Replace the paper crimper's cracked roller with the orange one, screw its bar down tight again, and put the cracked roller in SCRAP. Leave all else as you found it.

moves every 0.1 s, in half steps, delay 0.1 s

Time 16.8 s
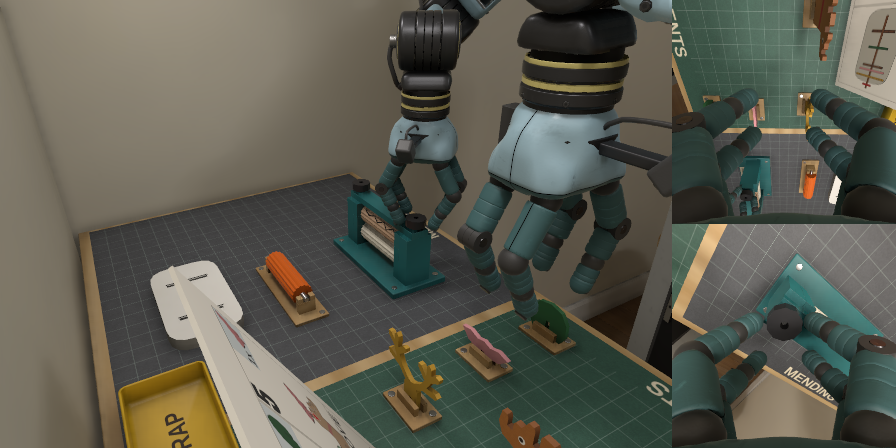C527 R528576401500600500413500549031t519476631i519524631m481524631r481477631e546523476 L538554329501600500412501453040t519528631i519472631m481472631r481528631e590507273

R517500480500660500500e542546465
R512500479500654500500t500505500i500495500m500494500r500505500e540542461
R508500484502620501500e531532469
R505500491502578501500t500505500i500495500m500494500r500505500
Rt500503499i500495498m500495498r500505498
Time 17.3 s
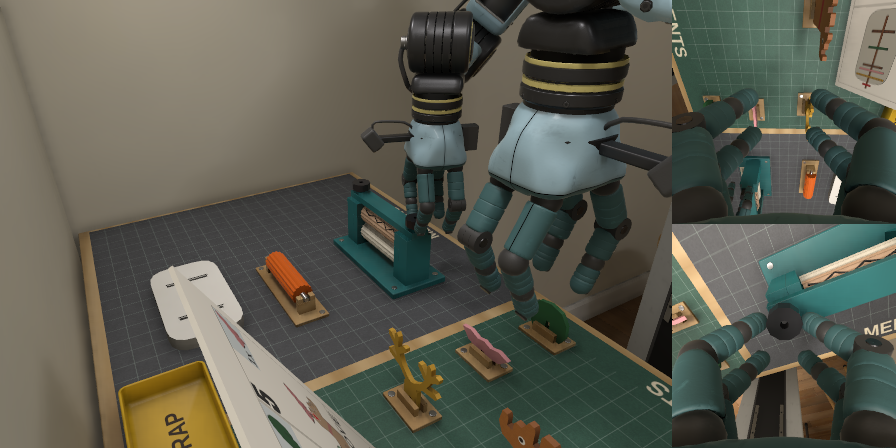C527 R531576397500600500494500600024t519480631i519521631m481519631r481480631e554532469 L538554329501600500412501453040t519528631i519472631m481472631r481528631e590506273

R503498500500516500500t500511496i500482493m500483493r500517493
Rt500519491i500471486m500473486r500527486
R502498501i500471486m500476487r500524488
Rt500519492i500472487m500485492r500515493
Rt500517493i500474488m500488494r500512494
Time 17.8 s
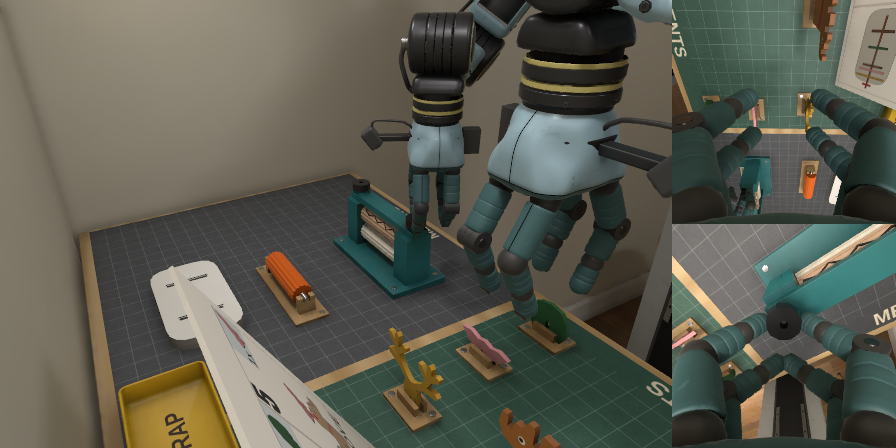C527 R531576397500600500505500600020t519482630i519518631m481505626r481495626e556534468 L538554329501600500412501453040t519528631i519472631m481472631r481528631e590506273

Rt500516494i500475489m500489495r500511495
Rt500515495i500476490m500490496r500510496
Rt500514495i500477491m500491496r500509496
Rt500513495i500479491m500492496r500507496
Rt500512496i500481493m500494497r500505497
Rt500511497i500483494m500496498r500504498
Rt500510497i500484494m500497498r500503499
Ri500485495m500498499r500502499
Rt500509497i500486495m500498499r500501499
Rt500508498i500487496m500499500r500501500
R501496506500474500500r500500501
R500496513500428500500i500488496
R496496520500384500500t500507498m500501500
R492498525499356502500t500506498i500490497m500502501r500498500e455454538
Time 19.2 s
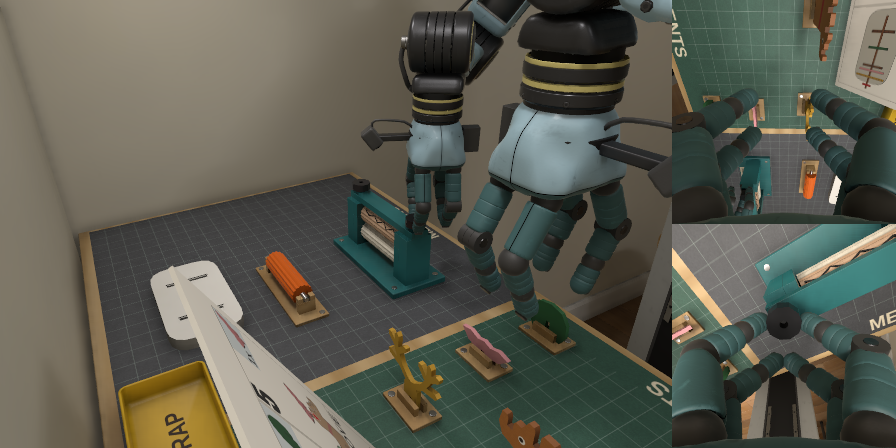C527 R531576397500600500492500600021t519482631i519519631m481507628r481492628e555533469 L538554329501600500412501453040t519528631i519472631m481472631r481528631e590506273

R487498523499344502500t500505499i500492498m500504502r500496501e454450537
R483498520500340500500t500504499i500494498m500505502r500495501e455448530
R480496515500340500500e457450521
R477498509500340500500t500503499e460452514
R476498504500340500500t500504499i500493498m500501500e461454507
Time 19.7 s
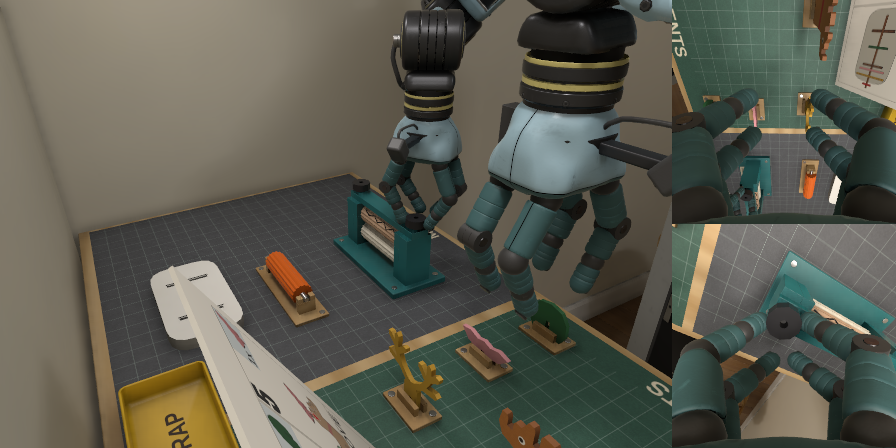C527 R528576401500600500411500545022t519481631i519520631m481511629r481488629e546524475 L538554329500600500412500453040t519528631i519472631m481472631r481528631e590507273

R476498498500340500500t500506498i500490497m500498499r500502499
R477498494500340500500t500507497i500489496m500495498r500504498
R479498488500340500500t500508497i500488496r500505498
R483498483500340500500i500488496r500504499
R488496480500340500500t499509497i500486495m500496498r500504499
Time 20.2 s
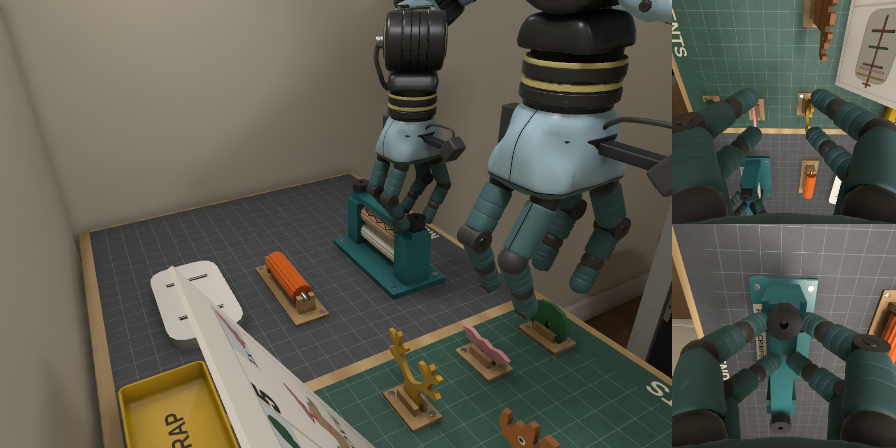C527 R523576401500600500419500441021t519481631i519519631m481509628r481490628e539516475 L538554329501600500412500453040t519528631i519472631m481472631r481528631e590506273

R492496478500340500500
R499496476500340500500
R505498475500340500500t500508498i500487496m500499500e469466475
R509498476500338500500
R515498479500338500500i500488496r500501500
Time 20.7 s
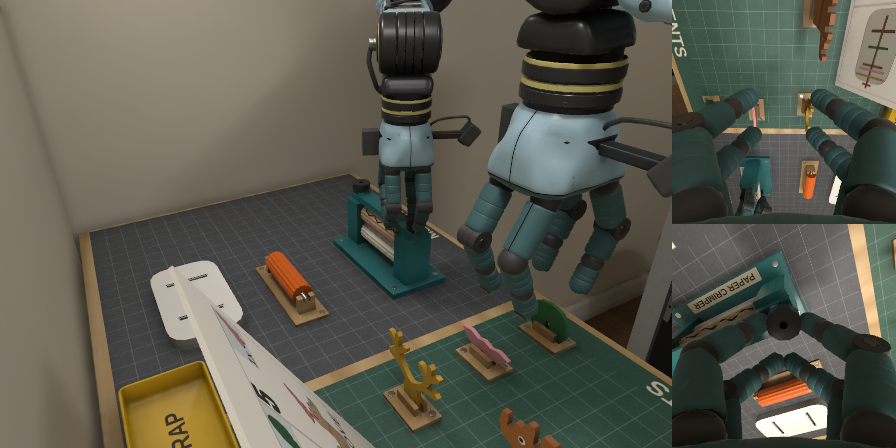C527 R521576396500600500516500401021t518481631i519519631m481507627r481493627e533510471 L538554329501600500412501453040t519528631i519472631m481472631r481528631e590506273

R520498483500340500500t500507498i500489497m500501500r500499501
R523498488500340500500i500491497r500498501
R525498492500340500500t500506498i500492498m500503501r500497501
R527498496500340500500t500505498i500493498m500503501r500496501
R529498503500340500500
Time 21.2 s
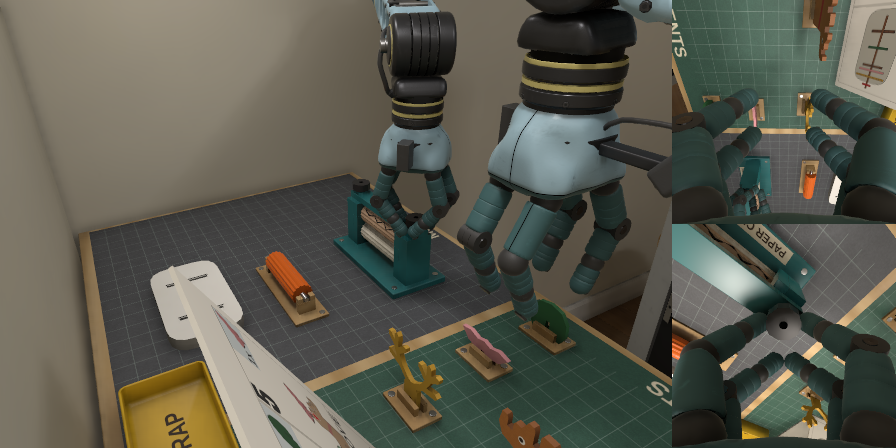C527 R524576393500600500595500470021t519481631i519519631m481508628r481491628e529504467 L538554329501600500412501453040t519528631i519472631m481472631r481528631e590507273

R526498509500340500500t500506498i500492497m500501500r500499500e485464496
R525498513500340500500t500509498i500488496m500496499r500504499
R520498514500362500500t500504499i500494498m500498499r500502499
R514498511500402500500t500499500i500501500m500501500r500499500
R506498505500470500500t500497500i500502500m500504501r500496501
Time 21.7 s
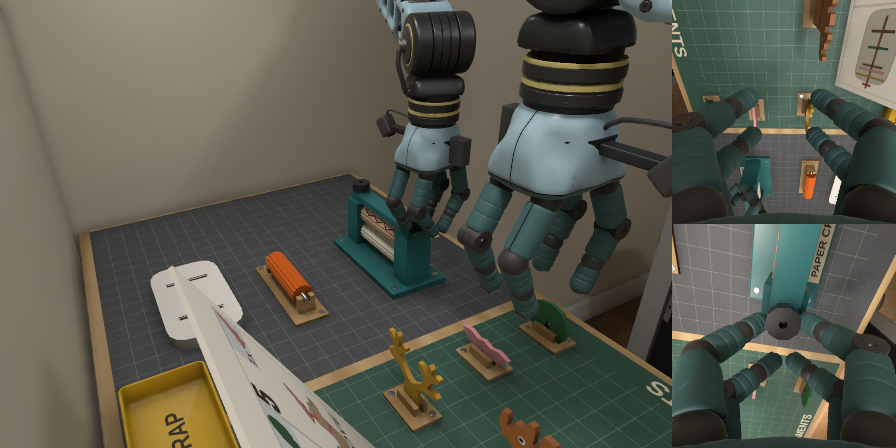C527 R529576394500600500572500569021t519481631i519519631m481508628r481491628e527498467 L538554329501600500412501453040t519528631i519472631m481472631r481528631e590507273

R495498496500548500500t500496500i500504500m500506501r500494501
R488498490500608500500t500496500i500504500m500505501r500495501
R480498489500640500500t500498500m500507501r500493501
R479500493500654500500m500508501r500493501
R477500496500658500500m500508502r500493502
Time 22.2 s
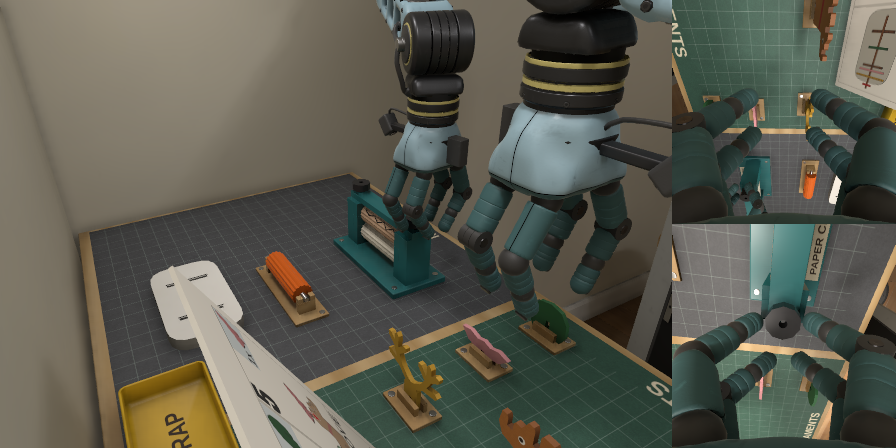C527 R528575393500600500587500549031t519476631i519523631m481515629r481485629e527500467 L538554329501600500412501453040t519528631i519472631m481472631r481528631e590507273

R477500502500660500500e512526505
R477500509500660500500m500504501r500496501e512522507
R479500513500660500500
R482500519500660500500
R487500523500660500500
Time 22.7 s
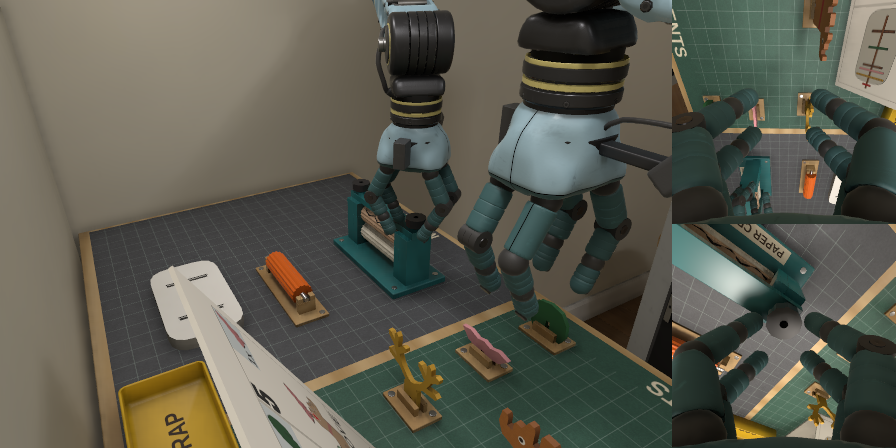C527 R523575393500600500584500445031t519476631i519524631m481523631r481477631e530505468 L538554329501600500412501453040t519528631i519472631m481472631r481528631e590507273

R491500526500660500500
R497500526500660500500
R501498527500660500500
R508498525500660500500e526526522
R514500524500660500500e527526520
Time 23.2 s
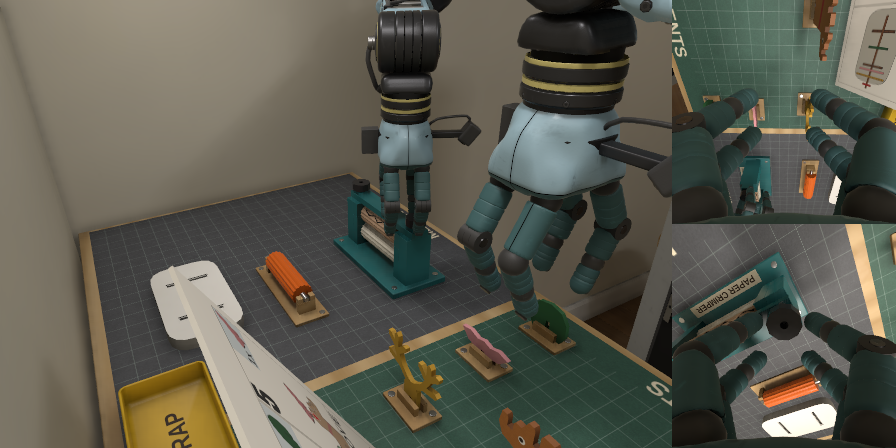C527 R521575398500600500489500401031t519476631i519524631m481523631r481477631e535511473 L538554329501600500412501453040t519528631i519472631m481472631r481528631e590507273

R516500521500660500500
R522500518500660500500
R524500512500660500500
R526500509500660500500
R526500503500662500500e534540497
